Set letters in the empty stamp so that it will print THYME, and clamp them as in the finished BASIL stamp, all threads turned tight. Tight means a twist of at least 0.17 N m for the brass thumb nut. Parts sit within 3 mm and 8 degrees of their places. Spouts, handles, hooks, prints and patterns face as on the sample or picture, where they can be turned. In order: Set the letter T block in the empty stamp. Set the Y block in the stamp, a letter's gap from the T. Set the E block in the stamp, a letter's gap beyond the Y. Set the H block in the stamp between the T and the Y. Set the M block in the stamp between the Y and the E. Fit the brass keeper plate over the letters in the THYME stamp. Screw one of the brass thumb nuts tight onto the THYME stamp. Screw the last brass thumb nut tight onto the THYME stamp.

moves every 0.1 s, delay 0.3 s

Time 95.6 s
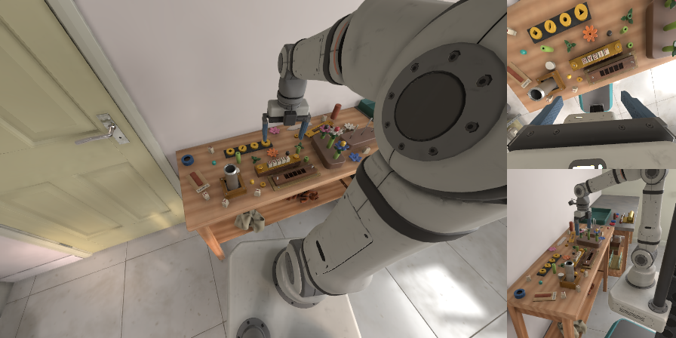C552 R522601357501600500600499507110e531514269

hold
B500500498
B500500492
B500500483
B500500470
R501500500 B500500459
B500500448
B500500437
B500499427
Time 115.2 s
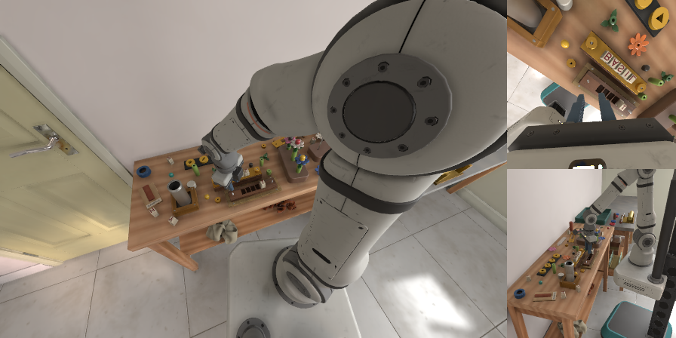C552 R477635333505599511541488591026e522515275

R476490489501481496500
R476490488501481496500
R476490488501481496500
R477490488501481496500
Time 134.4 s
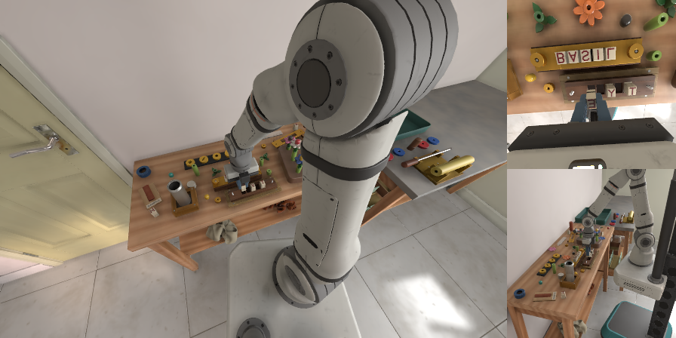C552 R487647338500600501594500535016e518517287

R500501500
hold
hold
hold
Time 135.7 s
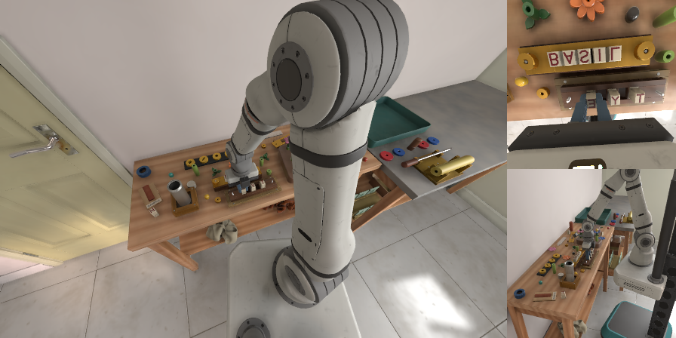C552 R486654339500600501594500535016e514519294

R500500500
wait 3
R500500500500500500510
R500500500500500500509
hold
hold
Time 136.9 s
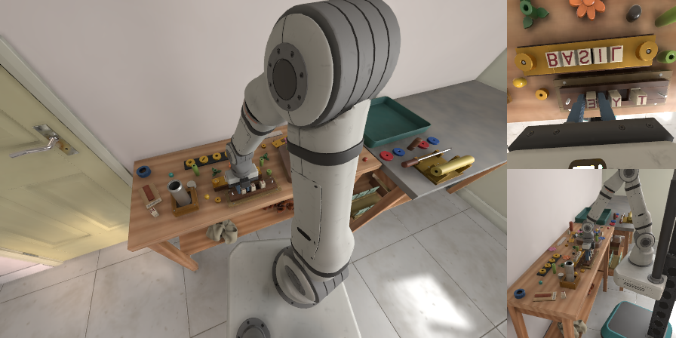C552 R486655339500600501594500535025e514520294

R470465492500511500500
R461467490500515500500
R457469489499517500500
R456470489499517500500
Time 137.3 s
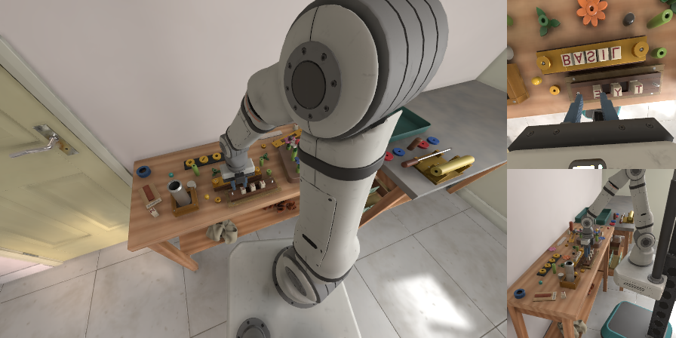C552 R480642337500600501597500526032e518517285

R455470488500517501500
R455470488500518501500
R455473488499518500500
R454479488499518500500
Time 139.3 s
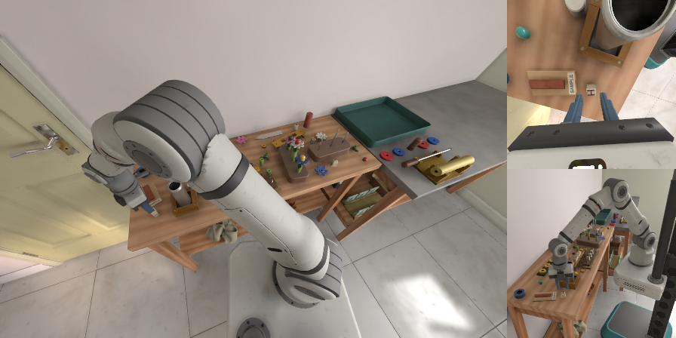C552 R402648317500600500569500428032e473536288

hold
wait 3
R500508500
R499516500500501499500
R499519500
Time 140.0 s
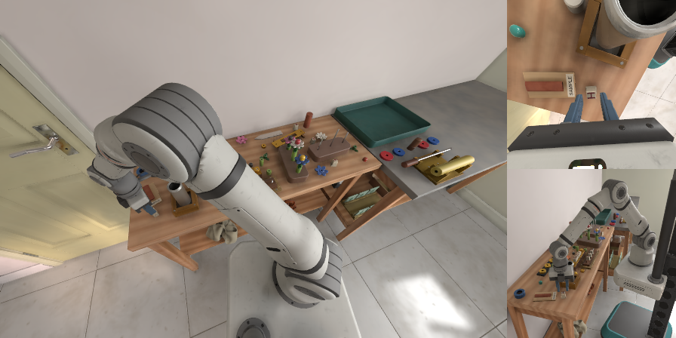C552 R402650317499600500569501428032e472537289

R500516500
R501509499
hold
R500500500
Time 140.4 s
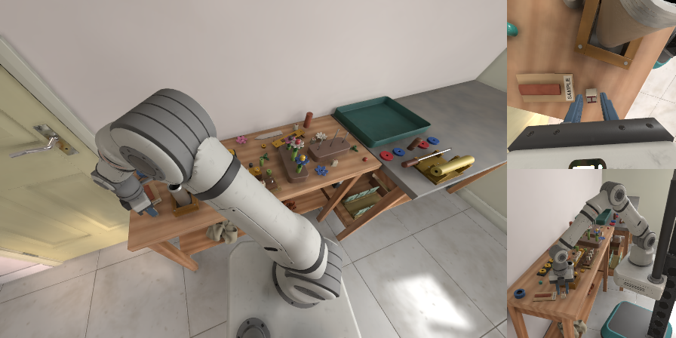C552 R402656317500600500569500427032e469540290

R500500500500500501481
hold
R500499500500500500500
hold
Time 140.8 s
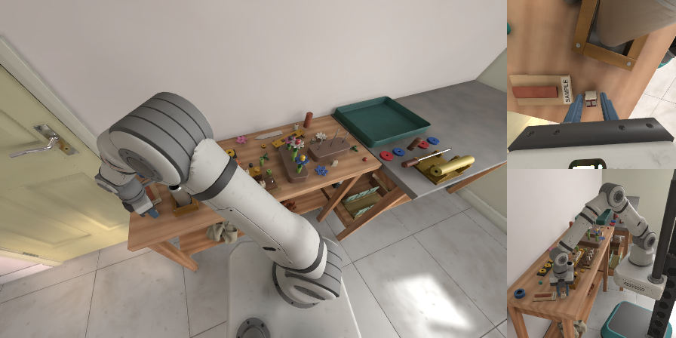C552 R402658317500600500569500427032e468541290

R500500500
hold
hold
hold
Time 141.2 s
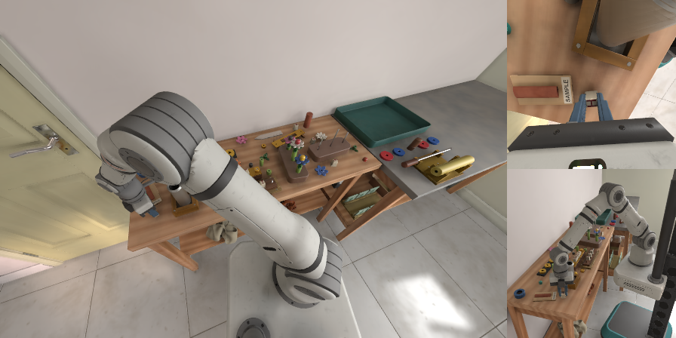C552 R402658317500600500569501427019e468541290

R500490500
R501478500
R503464501
R507455502500501500500
R514451504500502500500
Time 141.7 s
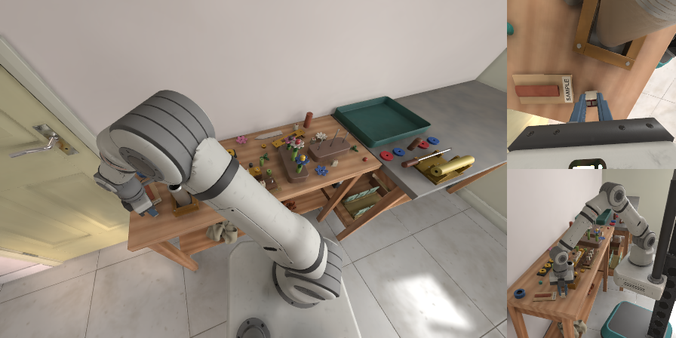C552 R402655317500600500569500427019e469540290

R521451505500502500500
R524452506500503499500
R525453507500503499500
R530459509500503499500
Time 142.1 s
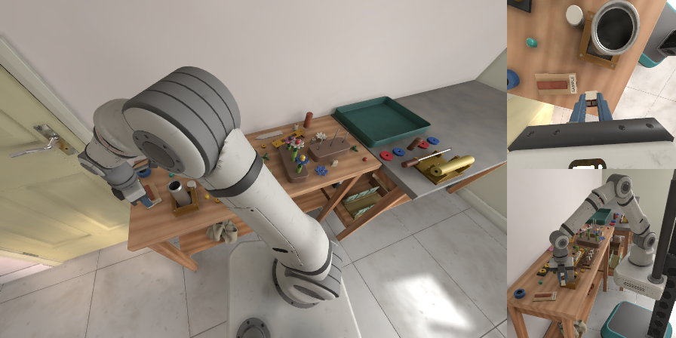C552 R406636318499600501567501426019e478532287

R537468511500504500500
R544482512500506500500
R550494513500506499500
R552501514500506499500
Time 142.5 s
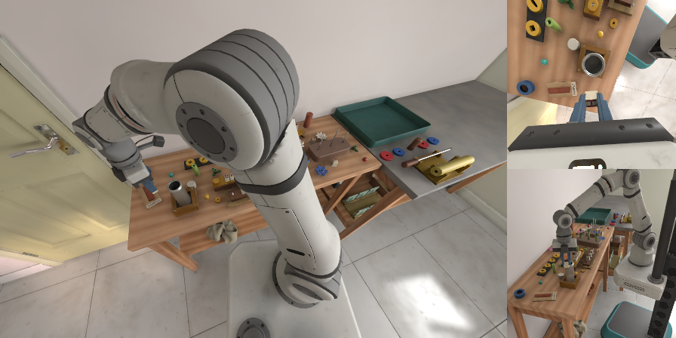C552 R418618321500600501564501423019e493524284

R552503515500506500500
R550510514500506500500
R549516513500506499500
R548521513500505499500
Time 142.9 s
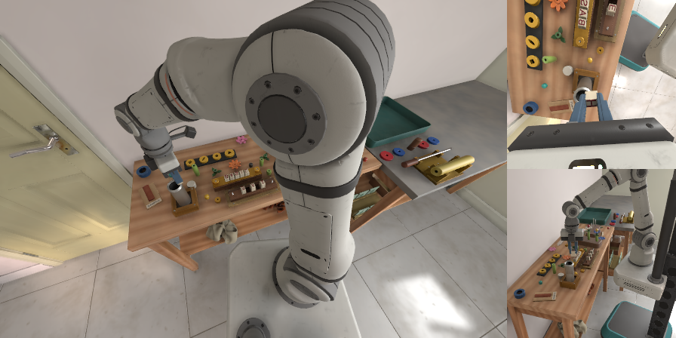C552 R439615327500600500557501418019e508518281

R548521514501505499500
R548521514501506499500
R548521513500506500500
R548522513500506500500
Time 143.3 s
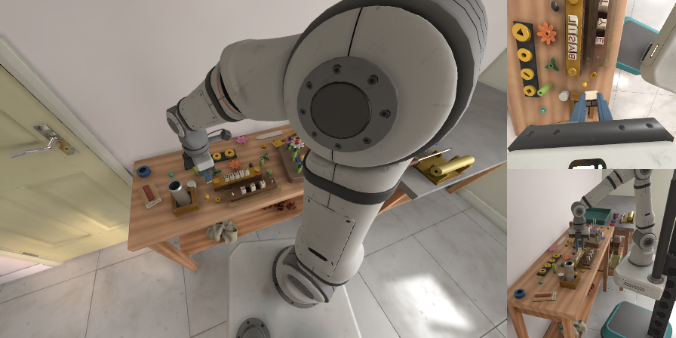C552 R463624334500600500549500413019e519515278

R548522513501505499500
R547522514501505499500
R546522513500505499500
R538523511500505499500
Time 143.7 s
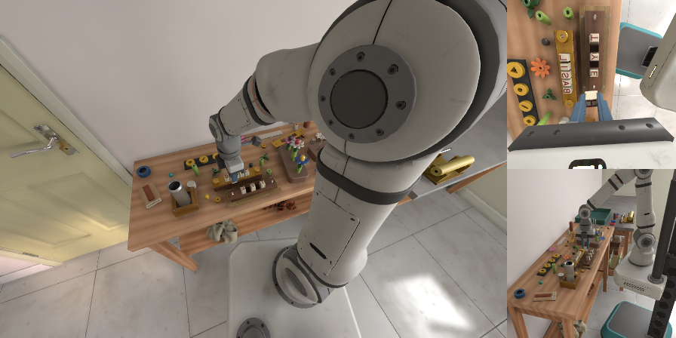C552 R484633339500600500541501409019e523515279

R528524508
R515524504501502500500
R505521502500501500500
R500514500
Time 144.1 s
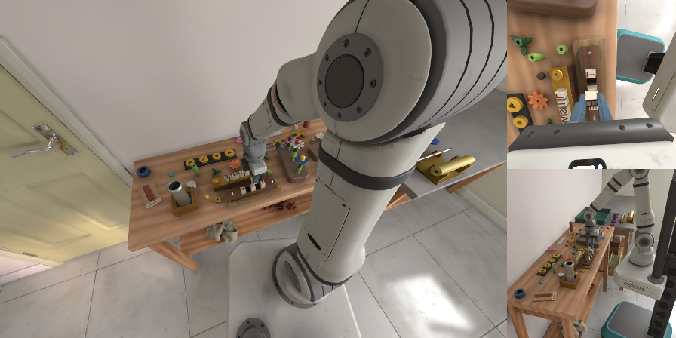C552 R499642343500600500535500406019e524516283

R499507500
hold
R500500500
hold
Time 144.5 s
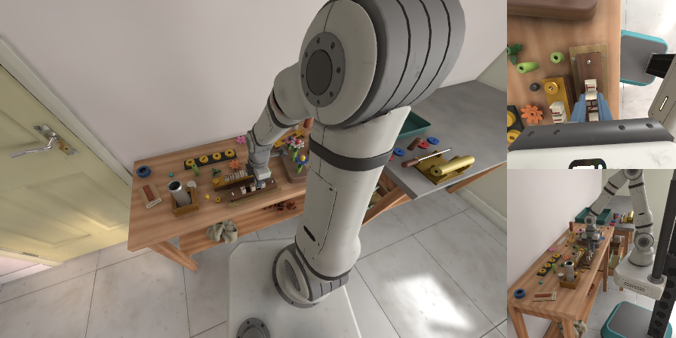C552 R502650344500600500534500406019e522517290

R500500500
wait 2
R500503500501500500500
R501506500
R501507500
R500507500
R500508500
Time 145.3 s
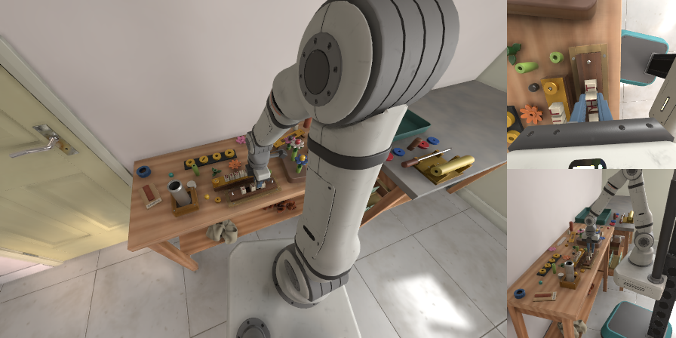C552 R501650344500600501534501406019e522518292

R500509500
hold
hold
R500501500500500500510
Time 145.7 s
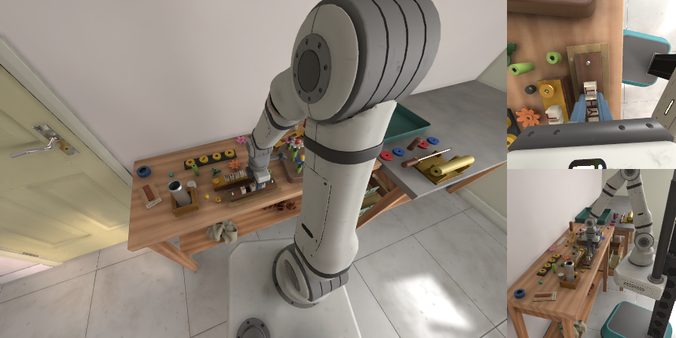C552 R502654344500600501534501406019e521519294

R500501500500500500509
hold
hold
R500498500
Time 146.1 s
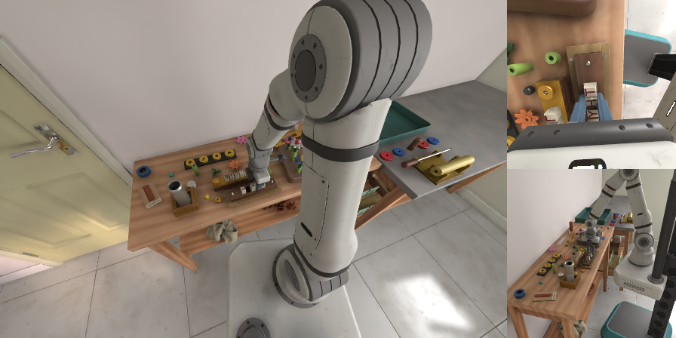C552 R502654344500600501534501406019e520519295

R500490500
R501480502500499500504
R506472511500495500500
R512468522501491499500
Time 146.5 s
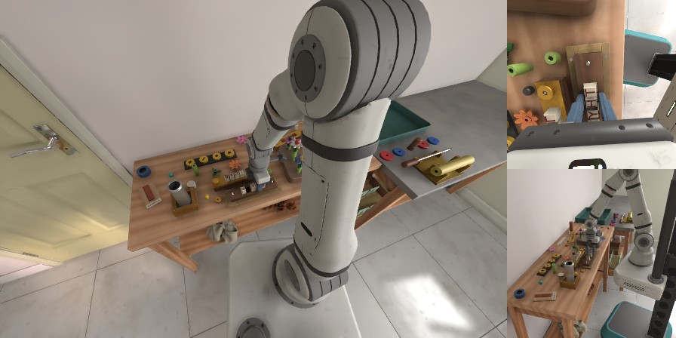C552 R502654344500600501534501406028e521518294

R517469532501486499500
R521472539501483499500
R522474542501482499500
R522474542501482498500
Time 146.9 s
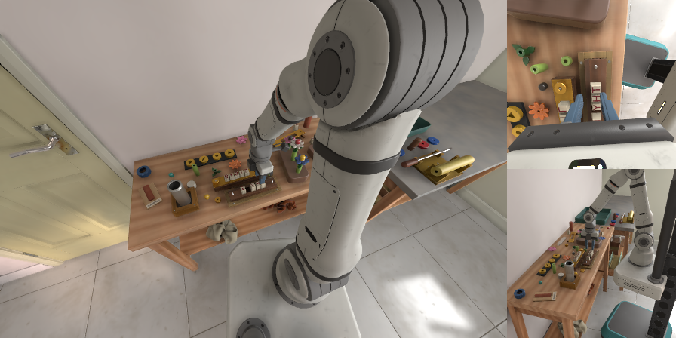C552 R505642351501600502543502410032e525517288

R522474541501482498500
R523475542501482498500
R523475543502482498500
R522477542502482498500
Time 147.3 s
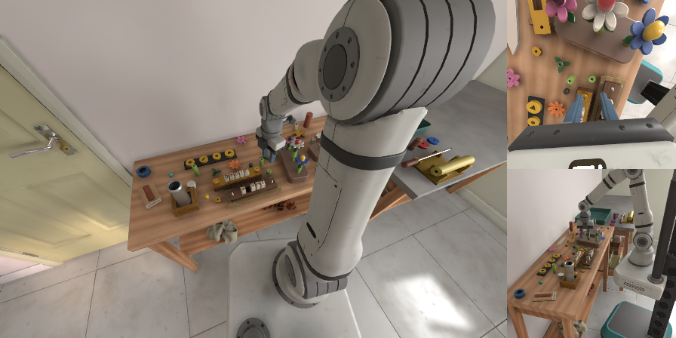C552 R513632366501600503563502422032e527517291

R522484542501481498500
R523492543501481498500
R523501543501482498500
R523508542502482497500
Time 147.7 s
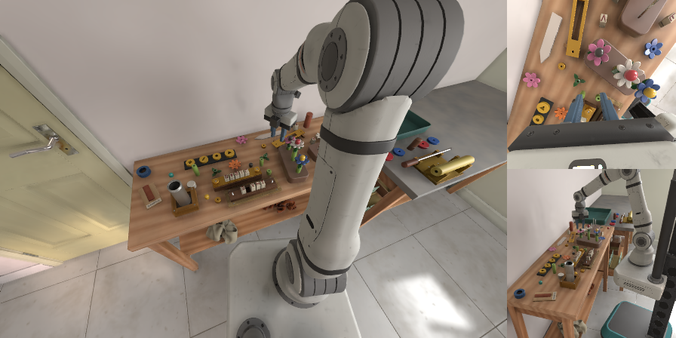C552 R523621384503600506581501442032e529520299

R522512542501482497500
R523513543501482497500
R523513543501481497500
R523513542501481497500
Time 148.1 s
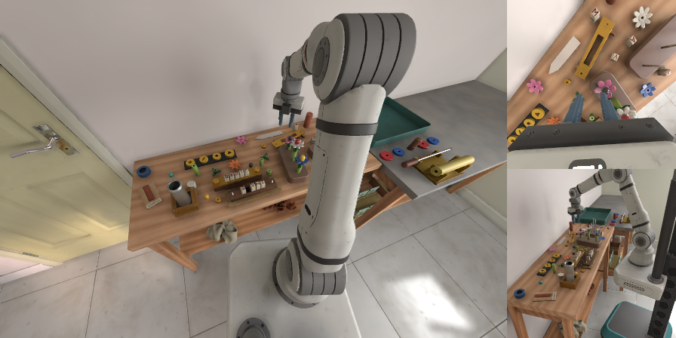C552 R533621403504600508594499467032e531526313

R522513542501482497500
R522514542501482498500
R522513542501482498500
R522514540501483497500
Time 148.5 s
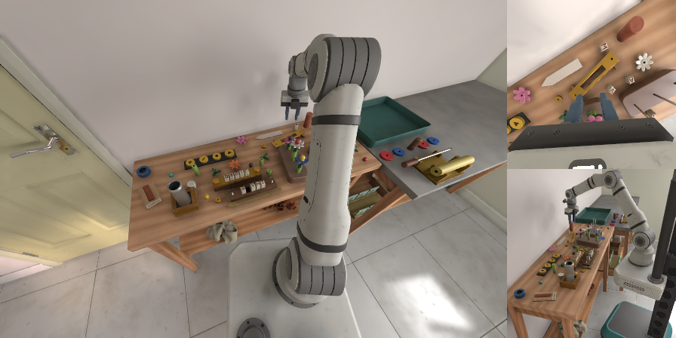C552 R542626421506599509600495494032e535536329

R517518531501487497500
R511524520501491498500
R505528510
R501530503
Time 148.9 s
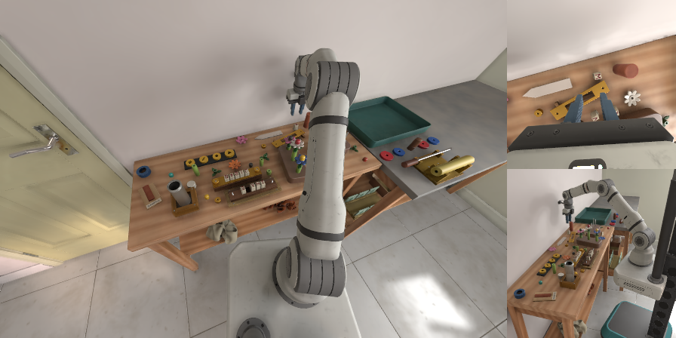C552 R553633441507599511597491523032e540554345

R500527500
R500522499
R500514499
R500506499
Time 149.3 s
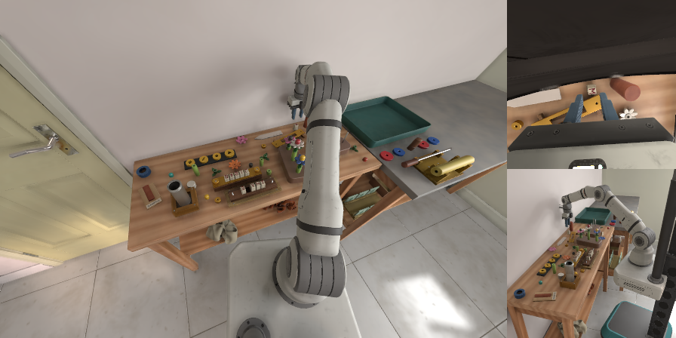C552 R555644445507599512595489528032e541559349

R500502500
hold
hold
hold
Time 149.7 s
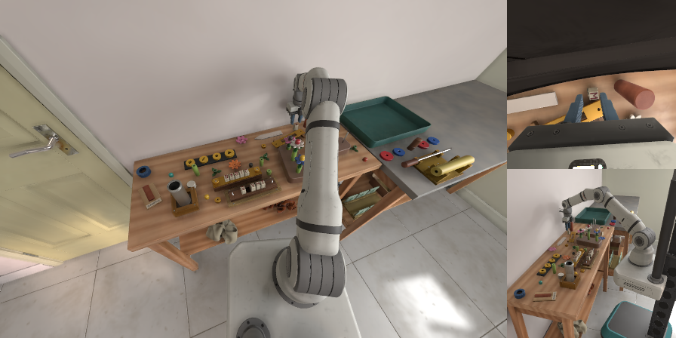C552 R555650444507599513595489528032e541561350

hold
R502504499
R504509499
R504513500
R503513502
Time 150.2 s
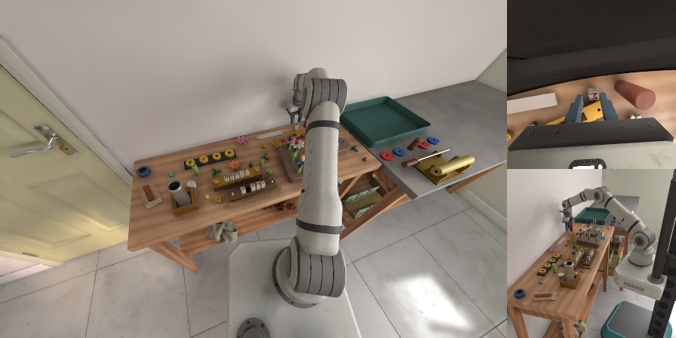C552 R555651445507599513595489528032e541562350

R501512502
R501510501
hold
R500501500
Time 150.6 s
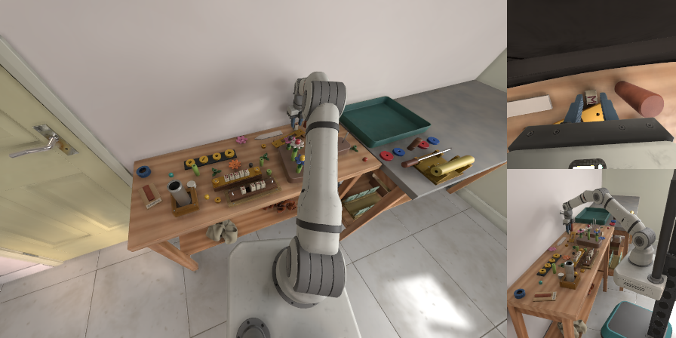C552 R557657445507599512595489528032e542564352

R500499500500500500481
hold
hold
hold
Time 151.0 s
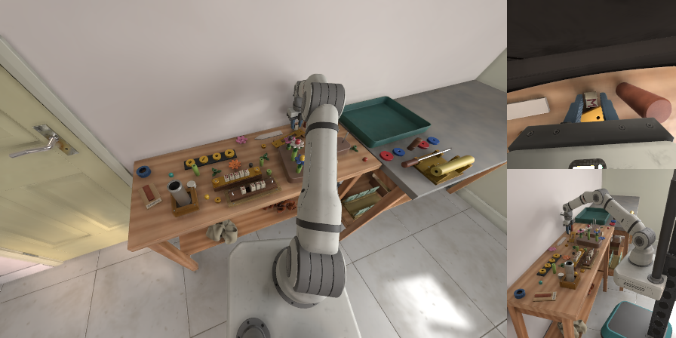C552 R557658445507599512595489528032e542565352

hold
hold
R500490500
R500478500500499500504
R500464500500499500505
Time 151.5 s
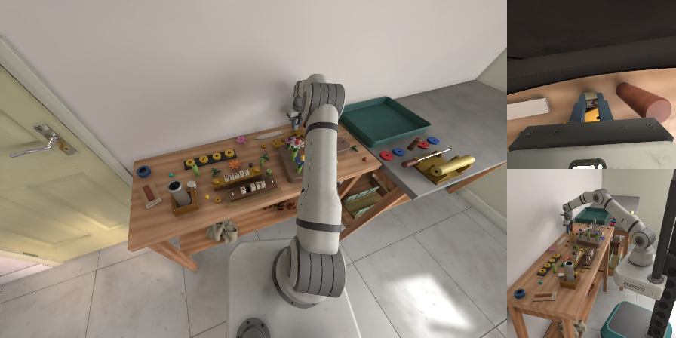C552 R557658445507599512595489528020e542565352

R499456498
R496452493499498500500
R491455487499494500500
R484468475498489500500
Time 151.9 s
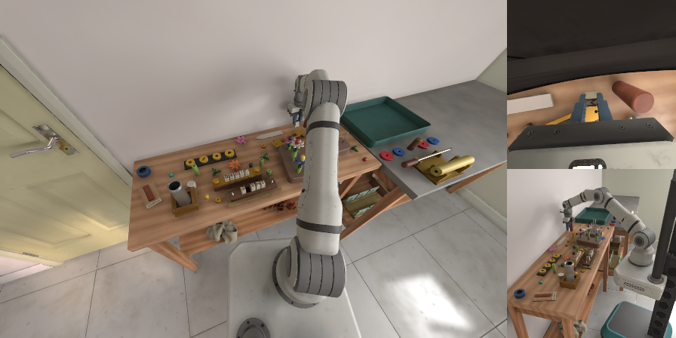C552 R557650445507599513595489529019e542562351

R478482464497485500500
R475488459497482500500
R475489459497481500500
R475489459497482500500
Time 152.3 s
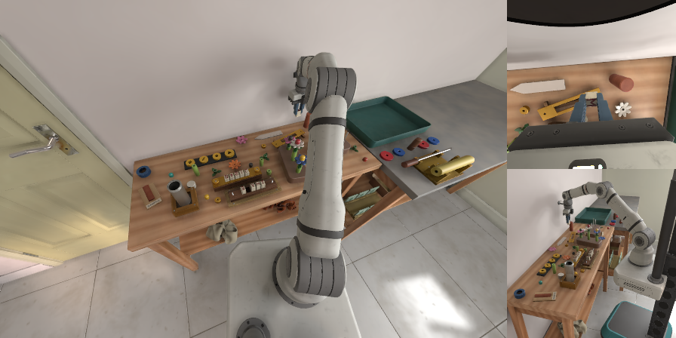C552 R553632439506599512592490537019e540551343

R475490459497482500500
R474493459497482501500
R474495459498482501500
R474498459498482501500
